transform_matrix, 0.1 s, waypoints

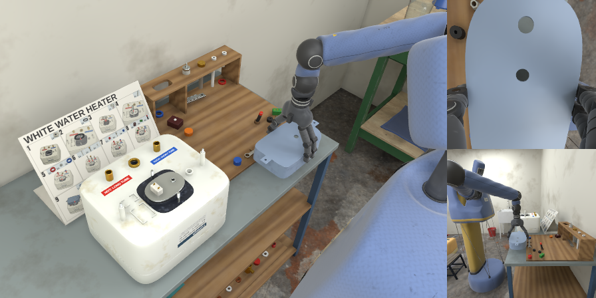R 589 -430 96, 1 0 -100, -100 -7 -1, 151, tips 0 -89 178, 15 84 178, -15 84 179. Base. Camera -12 527 1113, 50 -52 -70, -67 -74 7
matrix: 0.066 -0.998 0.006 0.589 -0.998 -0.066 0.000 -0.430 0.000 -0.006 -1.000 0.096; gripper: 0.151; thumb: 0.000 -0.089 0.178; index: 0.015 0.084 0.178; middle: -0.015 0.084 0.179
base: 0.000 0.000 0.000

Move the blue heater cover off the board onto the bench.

matrix: 0.126 -0.992 -0.001 0.577 -0.992 -0.126 0.006 -0.428 -0.006 0.000 -1.000 0.084; gripper: 0.136; thumb: 0.000 -0.078 0.182; index: 0.015 0.073 0.181; middle: -0.015 0.076 0.181
